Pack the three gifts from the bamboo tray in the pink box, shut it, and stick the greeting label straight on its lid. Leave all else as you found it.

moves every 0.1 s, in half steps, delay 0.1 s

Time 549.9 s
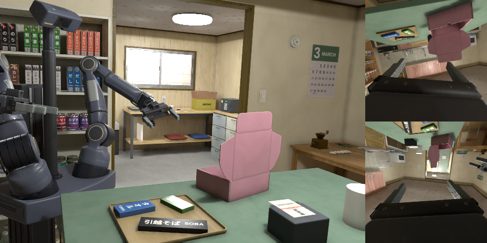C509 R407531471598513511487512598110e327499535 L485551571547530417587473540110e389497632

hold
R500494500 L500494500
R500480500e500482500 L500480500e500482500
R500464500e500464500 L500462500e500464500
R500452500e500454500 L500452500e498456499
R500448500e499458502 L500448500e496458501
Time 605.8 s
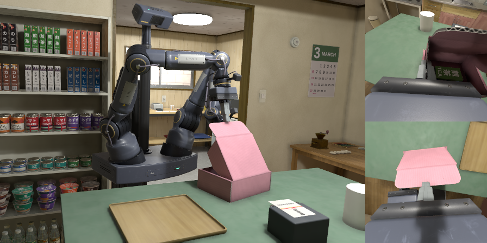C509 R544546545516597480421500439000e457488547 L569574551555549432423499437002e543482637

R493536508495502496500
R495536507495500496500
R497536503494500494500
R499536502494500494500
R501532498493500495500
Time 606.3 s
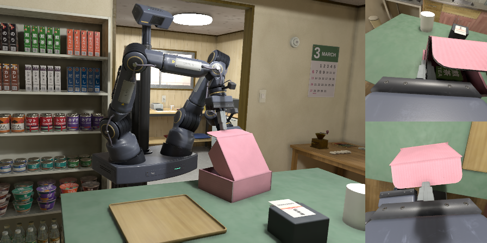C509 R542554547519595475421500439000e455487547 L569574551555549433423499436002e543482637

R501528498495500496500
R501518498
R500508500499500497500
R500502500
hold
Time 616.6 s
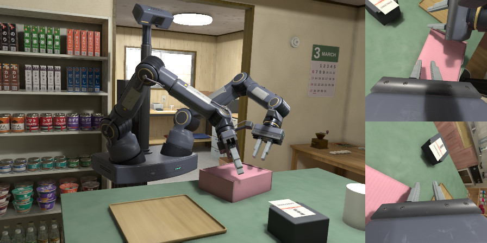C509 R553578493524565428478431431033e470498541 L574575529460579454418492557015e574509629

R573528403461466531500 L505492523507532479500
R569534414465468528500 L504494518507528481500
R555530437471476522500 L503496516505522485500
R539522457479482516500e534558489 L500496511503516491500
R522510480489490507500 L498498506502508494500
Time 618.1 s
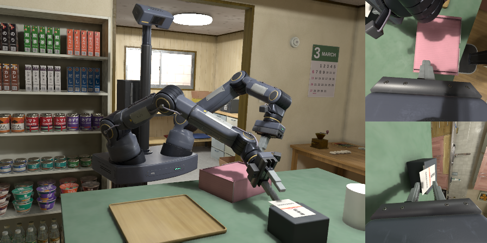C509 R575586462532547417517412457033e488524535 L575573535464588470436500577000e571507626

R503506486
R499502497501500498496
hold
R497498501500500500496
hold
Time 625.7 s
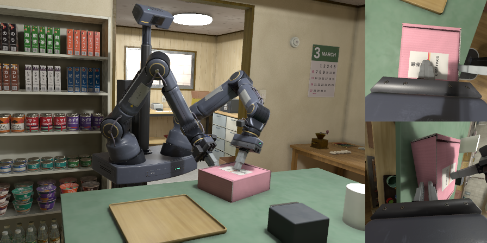C509 R539595550549564440540423451010e475493557 L554587530465588469436502577000e569507620

L468506535
L468506535
L471506534
L473506529
L480506520
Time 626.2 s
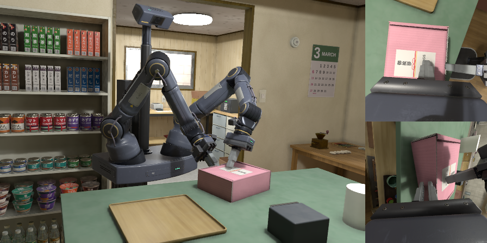C509 R539595550549564440540423450010e475493557 L548587537465588469436502577000e567502626

hold
hold
hold
R489486507 L492488504
R478468513500500500540 L497468503503502503540
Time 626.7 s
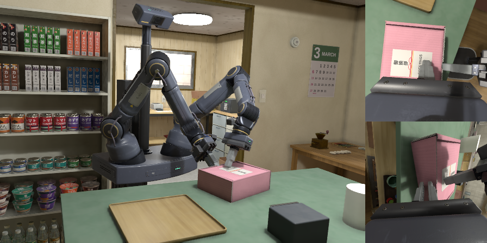C509 R539595550548564440540423450010e475493557 L547587538465588469436501577000e567501627

R464438504500500500540 L513442505500500500540
R457416489500500500540 L529428513500500500540
R453408477500500500540 L541424523500500500540
R457410472 L545426529500500500540
R466428477 L539442527500500500540e500492530
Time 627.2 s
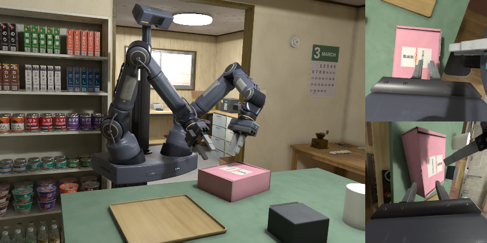C509 R529576548549564440541423450051e456483558 L554571542464588470437501577025e564497633

R476450485 L527460520502500501528
R486476491 L513482511
L501494503500500500500
R497498501
hold
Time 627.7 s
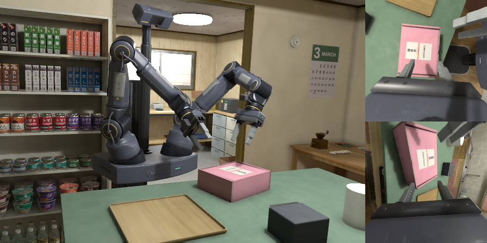C509 R525567545548564441541423450060e441479558 L559564545464588470437500577060e564496638

hold
hold
hold
hold
hold
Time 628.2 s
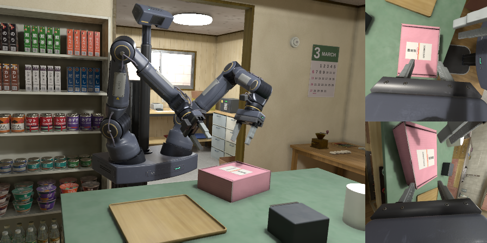C509 R525567545548564440541423450060e441479558 L558564545464588470437500577060e564496638

hold
hold
hold
hold
hold
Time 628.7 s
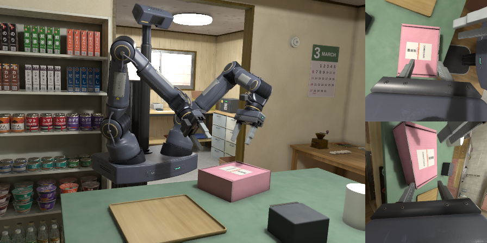C509 R525567545548564440541423450060e441479558 L558564545464588470437500577060e564496638

done
